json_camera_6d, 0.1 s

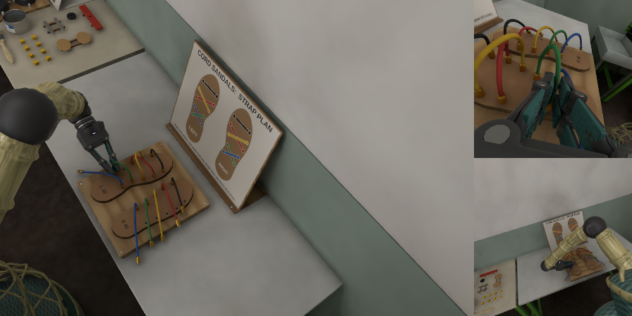R -390 31 1314, 52 86 5, -77 49 -40, 10. Base. Camera 1206, 8 -56 -82
{"arm": {"position": [-0.390, 0.031, 1.314], "rotation": [0.369, -0.173, -0.913, -0.773, 0.489, -0.404], "gripper": 0.010}, "base": [0.000, 0.000, 0.000]}

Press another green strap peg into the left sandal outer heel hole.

{"arm": {"position": [-0.391, 0.035, 1.319], "rotation": [0.375, -0.165, -0.912, -0.772, 0.489, -0.406], "gripper": 0.000}, "base": [0.000, 0.000, -0.001]}
